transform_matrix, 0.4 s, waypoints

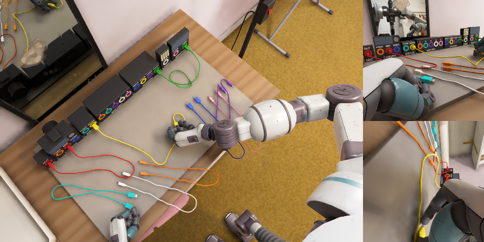R 620 -129 28, 75 -17 -64, 25 97 3, 15, tips 20 33 153, 23 82 155, 9 54 93. L 484 238 -6, 14 -55 -82, -94 18 -29, 0, tips 46 -80 126, 30 -56 78, 7 -50 80. Base. Camera 374 84 1095, 22 -22 -95, -70 -71 0
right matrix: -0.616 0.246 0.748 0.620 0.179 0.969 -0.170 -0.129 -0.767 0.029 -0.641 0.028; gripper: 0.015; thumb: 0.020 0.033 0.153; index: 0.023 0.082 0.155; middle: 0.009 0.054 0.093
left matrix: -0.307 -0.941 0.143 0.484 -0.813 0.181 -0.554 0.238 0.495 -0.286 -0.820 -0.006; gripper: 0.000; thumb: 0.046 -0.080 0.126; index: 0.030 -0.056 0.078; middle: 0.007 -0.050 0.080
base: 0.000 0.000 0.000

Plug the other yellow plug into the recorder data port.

right matrix: -0.621 0.245 0.744 0.622 0.177 0.969 -0.171 -0.128 -0.763 0.026 -0.645 0.024; gripper: 0.000; thumb: 0.022 0.042 0.153; index: 0.024 0.072 0.155
left matrix: -0.306 -0.942 0.139 0.485 -0.804 0.178 -0.567 0.238 0.509 -0.285 -0.812 -0.017; thumb: 0.044 -0.079 0.127; index: 0.029 -0.056 0.078; middle: 0.008 -0.050 0.082
